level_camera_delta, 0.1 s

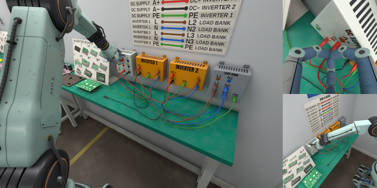R -166 323 818, 31 82 47, 94 -21 -25, 0, tips 0 -8 134, 5 4 130, -7 7 134. Camera 519, -4 58 81, 100 6 0

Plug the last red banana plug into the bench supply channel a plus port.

R503500505500500500503t500515488i486491487m518487482
